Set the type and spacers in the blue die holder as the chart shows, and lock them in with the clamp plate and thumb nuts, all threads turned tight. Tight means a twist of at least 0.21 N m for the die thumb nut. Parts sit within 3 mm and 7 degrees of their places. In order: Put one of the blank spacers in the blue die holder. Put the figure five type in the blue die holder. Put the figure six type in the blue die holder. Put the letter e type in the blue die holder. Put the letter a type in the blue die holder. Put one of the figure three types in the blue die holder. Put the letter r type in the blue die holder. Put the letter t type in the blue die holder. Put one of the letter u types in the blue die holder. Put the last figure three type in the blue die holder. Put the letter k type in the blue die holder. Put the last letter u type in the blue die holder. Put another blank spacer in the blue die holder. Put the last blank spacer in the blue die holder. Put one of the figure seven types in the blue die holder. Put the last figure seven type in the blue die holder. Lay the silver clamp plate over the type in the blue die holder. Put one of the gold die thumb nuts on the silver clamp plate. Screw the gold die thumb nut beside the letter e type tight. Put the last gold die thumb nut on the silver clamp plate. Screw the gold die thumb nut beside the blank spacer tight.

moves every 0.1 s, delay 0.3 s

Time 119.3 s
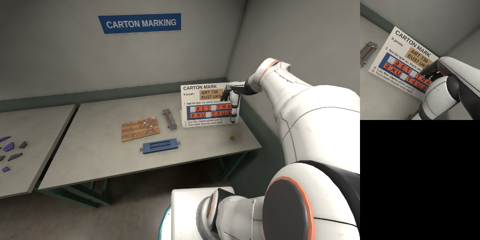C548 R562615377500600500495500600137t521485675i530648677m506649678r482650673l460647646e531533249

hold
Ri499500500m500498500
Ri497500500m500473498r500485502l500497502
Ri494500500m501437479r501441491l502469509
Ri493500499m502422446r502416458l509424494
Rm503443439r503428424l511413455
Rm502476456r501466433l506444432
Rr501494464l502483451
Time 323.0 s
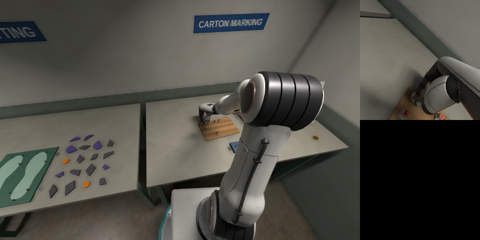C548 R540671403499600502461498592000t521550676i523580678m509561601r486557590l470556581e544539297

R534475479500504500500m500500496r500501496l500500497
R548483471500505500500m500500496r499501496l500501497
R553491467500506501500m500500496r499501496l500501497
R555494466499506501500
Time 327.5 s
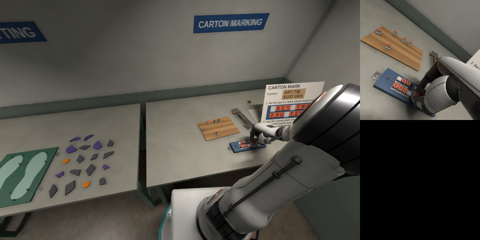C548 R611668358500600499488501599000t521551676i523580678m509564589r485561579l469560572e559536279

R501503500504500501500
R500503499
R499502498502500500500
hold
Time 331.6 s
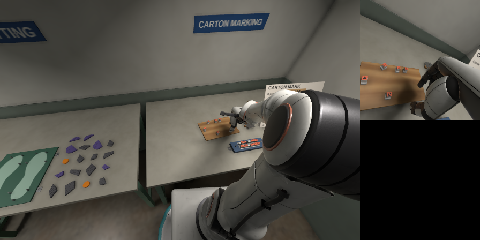C548 R580657382501600503531497595027t521533677i522600678m508562605r485557593l470556584e541532271

R488500509500504500500
R488500509500504500500
R486501511500506500500
R483501514500507500500
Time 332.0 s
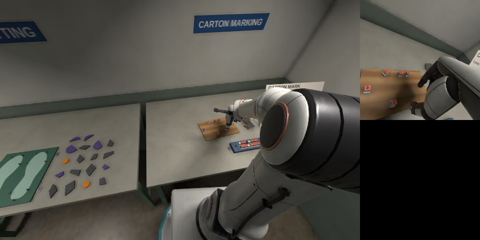C548 R574657386501600502537497593027t521533677i522600678m508562605r485557593l470556584e540532273

R481502516500507500500
R480502516501508500500
R480502516501508500500
R474505520500510501500
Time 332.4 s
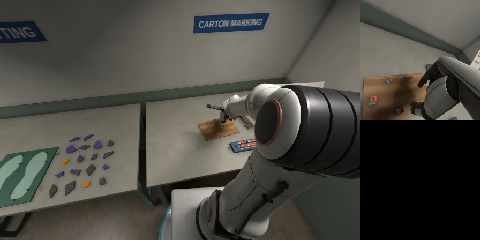C548 R568658391501600502545498589027t521533677i522600678m508562605r485557593l470556584e540533277

R468510525500513501500
R472513522500512500500
R483513513500509500500
R493508505
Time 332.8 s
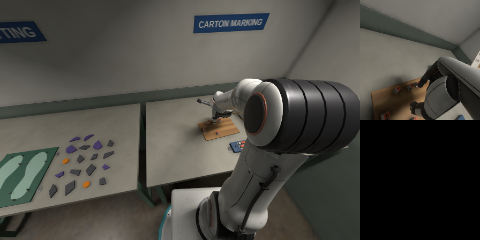C548 R558660399501600502557498582027t521533677i522600678m508562605r485557593l470556584e538534285

R498502501
hold
hold
hold
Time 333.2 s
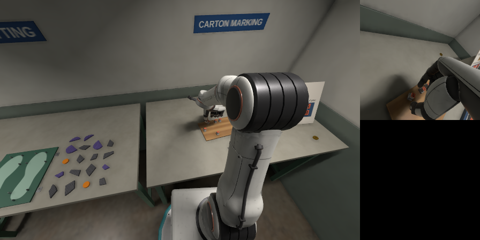C548 R550665405501600501568499574027t521533677i522600678m508562605r485557593l470556584e536538295

hold
hold
R501499498
Ri499500500m501500500r501500500
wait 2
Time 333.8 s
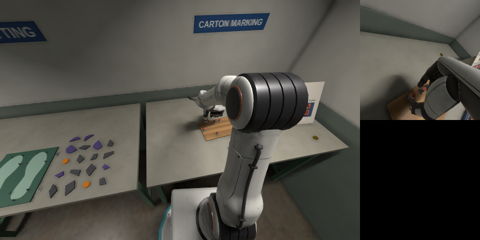C548 R549665405501600501567499574027t521533677i522600678m508562605r485557593l470556584e536538295

R501501501500501500500t500505500i499496500
R502504503t501510500i500490500
R502505503t501502500i500498500
R501505501t501505499i501494499m500500498r499500498l500500499
R500505499t500502500i500496500m500501500r499499500l500500501
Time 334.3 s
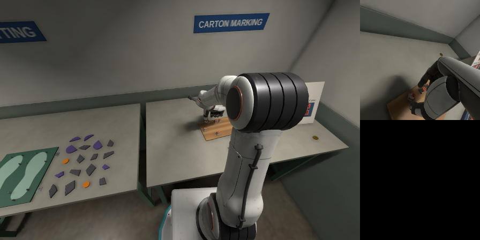C548 R550665406501600501568499574026t521533677i522600678m509561605r486558593l470556584e536538295

R500507498
R500508499t499502500i499496500
R500507499t499500500i500499500m500500501
R500504499t500504499i500495499m500500499r500501499l501500499
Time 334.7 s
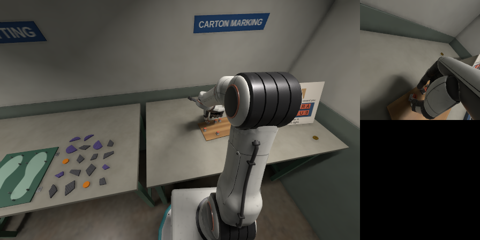C548 R550668407501600501568499574016t522540676i522592678m509562604r486557593l470556584e536539297

R500502499t500501500i500498500m500500501r500501500l501500500
R501501500t500504500i500495500
Rr500500501
Rt500503500i501495500
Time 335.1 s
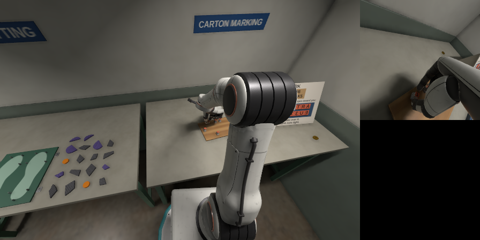C548 R550671406501600501568499573012t521542676i522589678m509562605r485557593l470556585e535539299

R500499499t500503500i501495500
Rt500503500i501495500
Rt500503500i500495500
Rt500504500i500495500
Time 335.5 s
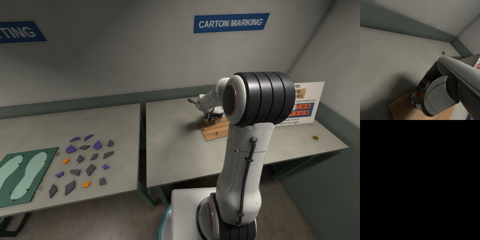C548 R550672407501600501568499574006t521546676i522584678m509562606r486557594l470556585e535540300

Rt500501500i500497499m500500499
Rt500505498i501494497m500500497r500500497l500500497
Rt501509497i502491496m500499495r500500496
Rr500500496l501500496
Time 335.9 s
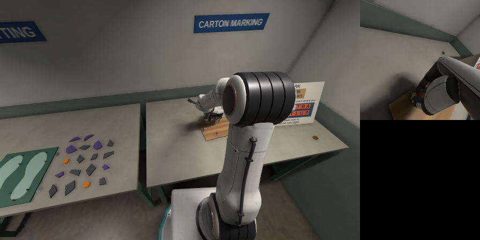C548 R550672407501600501568499574002t521548677i523580679m509562606r486557594l470556585e535540300

R500498499m500500495r500500496l501501496
R500493499t501509498m500500495r500500496
R501486498500501499500r500501496l501501497
R503478497500506499500m500500496r500501496l500501497
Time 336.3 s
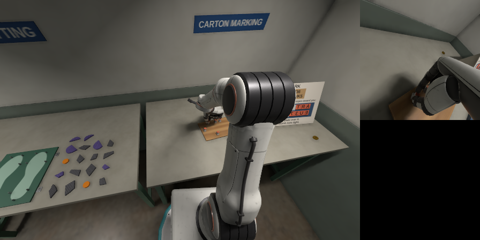C548 R550672406501600501568499573000t522549676i523578678m509562601r486557590l470556582e535540300

R506475494500512500500m500500496r500501496l500501497
R513479487500520500500
R519483482500528500500m500500496r500501496l500501497
R523488479500531500500
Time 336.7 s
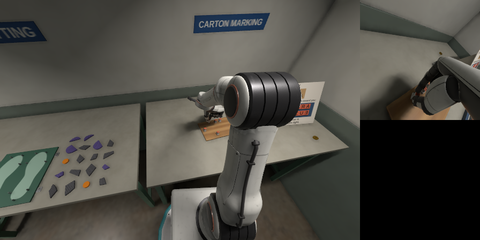C548 R551666406502600501571498571000t522549676i523578678m509562596r486557586l470557578e535538297

R524492477499532500500m500501497r499501497l500501497
R526494476499532499500m500502498r499502498
R527495476499532499500
R527497476499532499500
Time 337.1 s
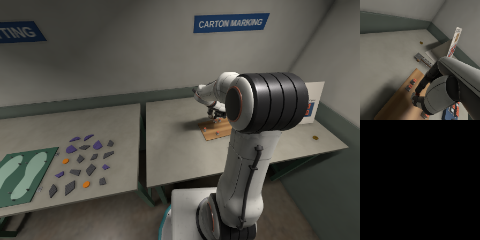C548 R558659399502600502592498540000t522549676i523578678m509562592r486558581l469559574e535537294

R526498476498532499500
R527499476498532499500
R528499476499532499500
R528500475499532500500
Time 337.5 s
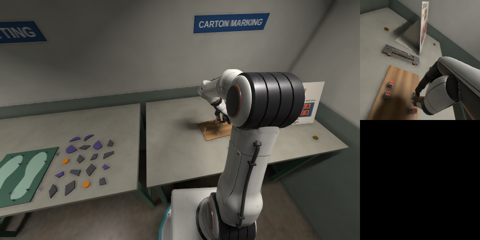C548 R569656389502600501600498492001t522549676i523578678m509564590r486560579l469559572e537539297

R526501475498531500500
R527503475498532500500
R527503476499533499500
R527505476499533499500
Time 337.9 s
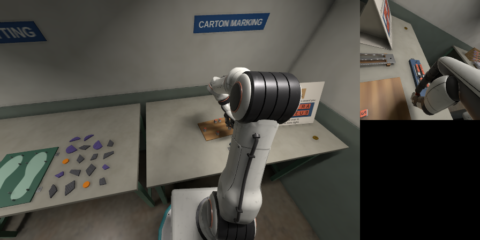C548 R581656379503600500585498447001t522549676i523578678m509564590r486560579l469559572e541541303

R526506477499532500500
R521507480499529500500
R517508484499525500500
R511508489499517500500
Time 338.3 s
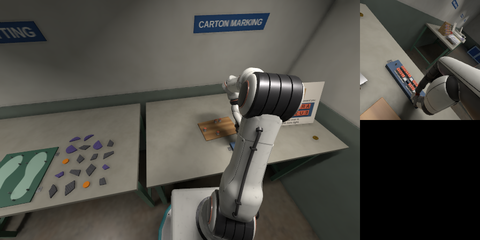C548 R592657369502600497549497413001t522549676i523578678m509564590r486560579l469559572e549545308

R507507493499511500500
hold
R501501499500501500500
R499500499
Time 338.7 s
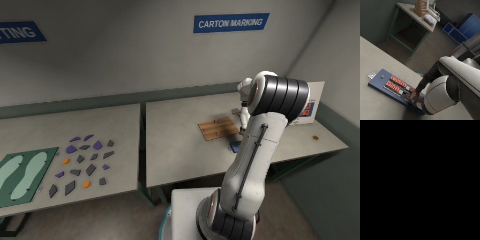C548 R600661362501600496514496401001t522549676i523578678m509564590r486560579l469559572e556549312

hold
hold
hold
hold
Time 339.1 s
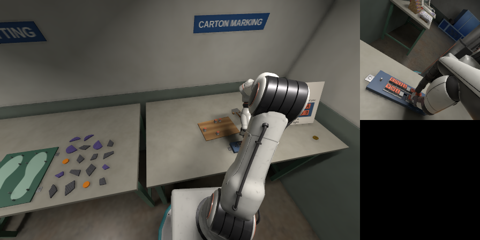C548 R601662362500600495510495401001t522549676i523578678m509564590r486560579l469559572e558550313

R499499499
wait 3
R501500499
R503501499
R505502500
R505502500t502510497m500500499r500502500
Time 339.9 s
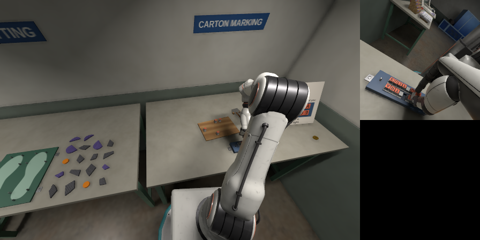C548 R600662362500600495510495401001t522549676i523578678m509564590r486560579l469559572e558550312

R505502500500499500500
R505501499
R505501499
R505502500
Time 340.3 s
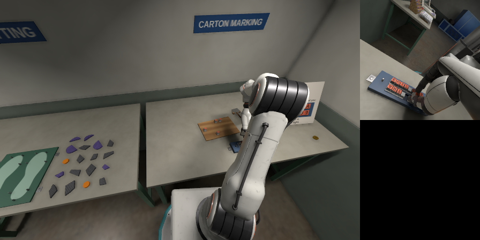C548 R602663362500600495510495401001t522549676i523578678m509564590r486560579l469559572e559551313

R505502500501499500500
R504502500
R502503499
R501504499
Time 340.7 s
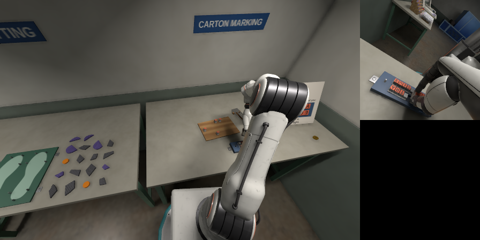C548 R604664362500600495511495401001t522550676i523579678m509564589r486561580l469559572e560552314

R500504499
R499505499
R499505499
R500504499
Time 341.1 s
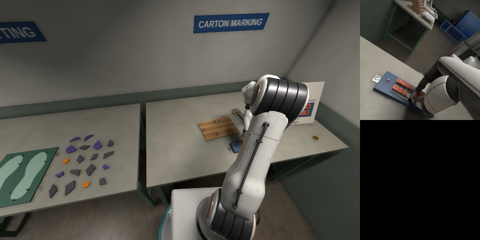C548 R606666362500600496512496401001t522550676i523579678m509564589r486561580l469559572e560552314

R500504500
R501502500
R502500500
R502499499
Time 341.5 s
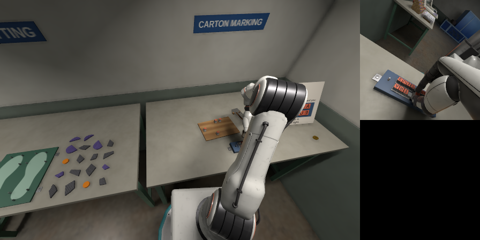C548 R606668362500600496512496401001t522550676i523579678m509564589r486561580l469559572e561553315

R500499499
R497499498
R495499498
R496499498
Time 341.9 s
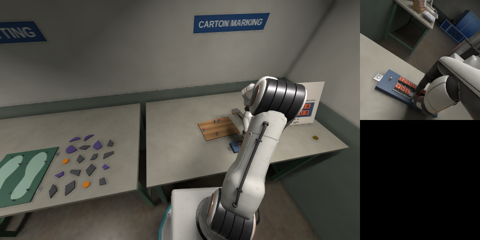C548 R606669363500600496512496401001t522550676i523579678m509564589r486561580l469559572e561553316

R498499499
R500499500500500501500
R502499501
R503500500498500500500
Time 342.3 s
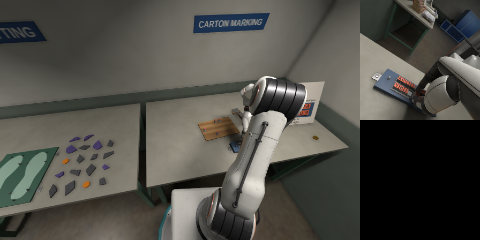C548 R605669362500600496512496401001t522550676i523579678m509564589r486561580l469559572e560553315

R500502499496500499500
R498503500496500499500
R499502501497500499500
hold
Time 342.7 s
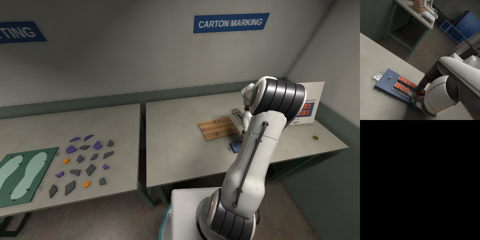C548 R606669363500600495512495401001t522550676i523579678m509564589r486561580l469559572e561554316

R500500499t501508498i501492498
Rt500504499i500496499
Rt500499500i500500499
Ri500501500
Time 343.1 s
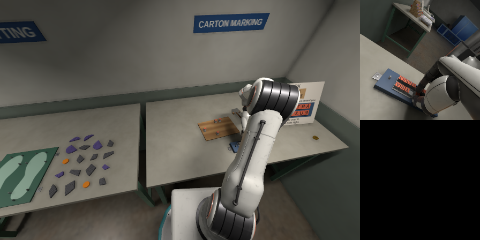C548 R605670363501600490512490401001t522550676i523579678m509564589r486561580l469559572e561556319

Rt500498500i500502500
hold
hold
Ri500501500m500500501r500500501l500500501
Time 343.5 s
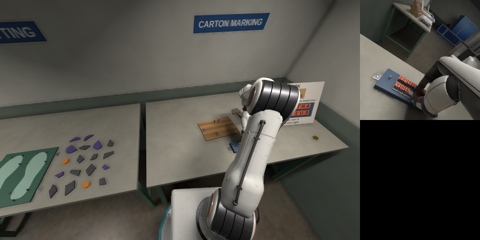C548 R605670363501600490512490401003t522548676i523580678m509564589r486561580l469559572e561556319

Ri499504500m500498507r500497504l501498505
Rt500501500m500499506r500498504l500498504
Rm499498510r500497509l501497507
Rm499500506r500499506l500500505
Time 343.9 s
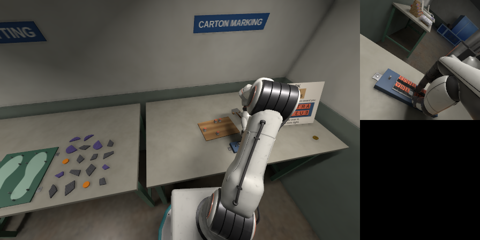C548 R605670363501600490512490401005t522547676i523581678m509564589r486561580l469559572e561556319

Rm499501506r500500505l501500504
Rt499500500m500500503r500500503l501500502
R500495499m500500503r500500503l501500502
R500489499t499499500i499501500m500500503r500500503l500500502
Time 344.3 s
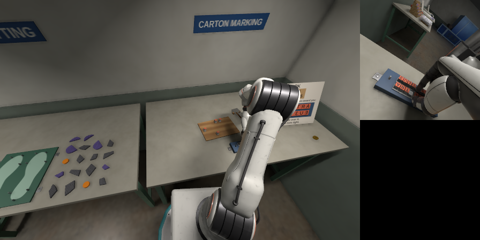C548 R605670363501600490512490401005t522548676i522585678m509562600r486558589l469557580e561556319

R501482504500494500500t500493500i499507500m500500503r500499502l500500502
R503478512500485501500t500488500i499512500r500499502
R504479521500478502500t500483500i499516500l501499501
R506482529500473503500t500482500i499518500l501499501
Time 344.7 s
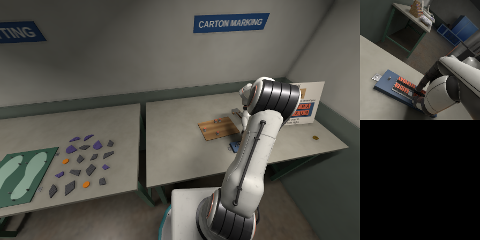C548 R605668363501600490512490401005t521548676i522585678m509562603r486558592l469557583e561556318

R508487533499470503500t500483500i500517500
R508491535500470502500
R508494536500471502500
R508495537500471502500
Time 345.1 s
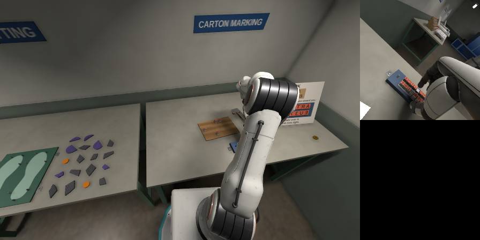C548 R608659372500600490542491410030t521531676i521602678m509562605r486557594l470556584e557554317

R509497537500470502500
R509498538500469503500
R509500537499470502500
R508503536499470501500
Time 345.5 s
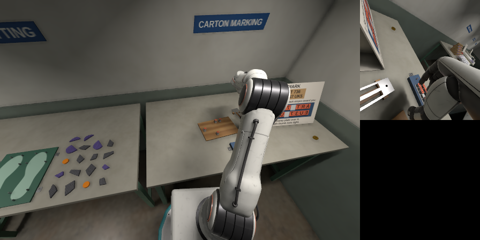C548 R611656388500599488578493437047t521520676i522613678m509562605r486557594l470556585e555555320

R508505536500470501500
R508506536500470502500
R507509532499472501500
R506511526500474500500
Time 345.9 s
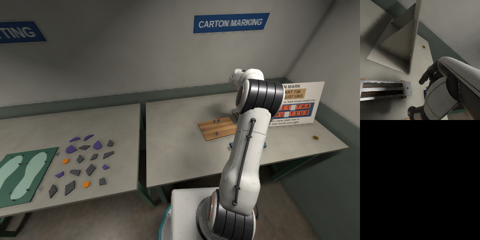C548 R615657404502599485598495479047t521520676i522613678m509562605r486557594l470556585e554557322

R504513518501480500500
R502512510501488501500
R500509503502494501500
R500503500502498500500
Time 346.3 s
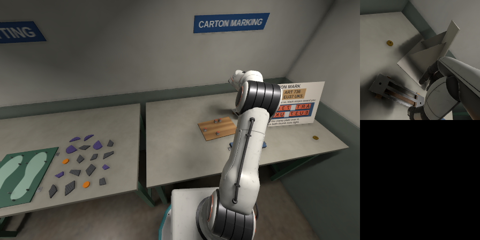C548 R618661418507598482597498522047t521520676i522613678m509562605r486557594l470556585e556560324

hold
hold
R499501499
R498509498501500500500
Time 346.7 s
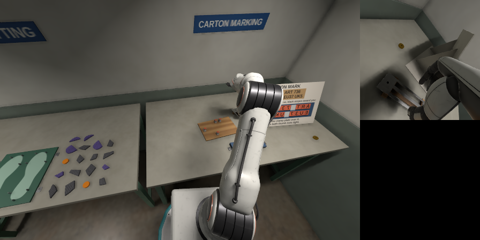C548 R619665421508598483594498534047t521520676i522613678m509562605r486557594l470556585e557560325

R498518497501499500500
R499520498
R500516499
R499514499
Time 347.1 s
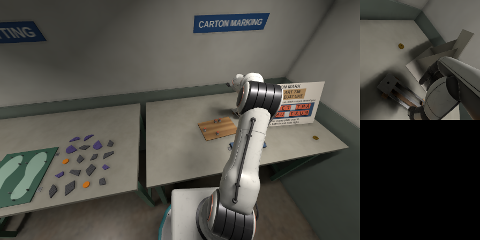C548 R619666421508598484594498534047t521520676i522613678m509562605r486557594l470556585e557560325

R499513499
R500509499
R500506499
hold
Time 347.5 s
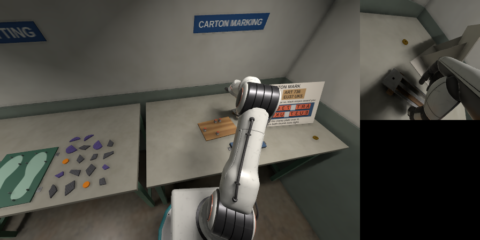C548 R618675421508598484594498535047t521520676i522613678m509562605r486557594l470556585e557563327

Rt500505500i500497500
Rt500507500i500495500
hold
Rt500505500i500495500
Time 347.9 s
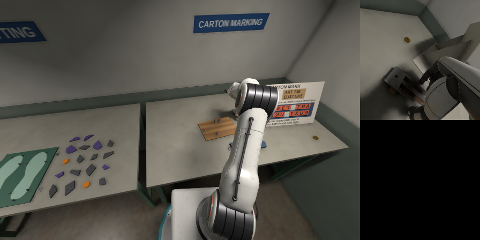C548 R618678421508598484594498535047t521520676i522613678m509562605r486557594l470556585e558564328

Ri500495500
Rt500503500i500495500
Rt500499500i500495500
Ri500495500
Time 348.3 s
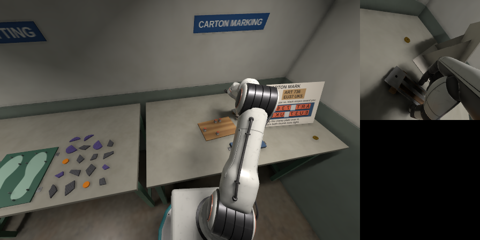C548 R618678421508598485594498535037t521527676i522608678m509562605r486557594l470556585e558564328

Ri499495500
Rt500506500i500495499r500500499l500500499
Rt501512499i501491498m500500496r500500496l500500496
Rt501517498i502486497m500500495l501501496
Rt501515497r500500496l501501496
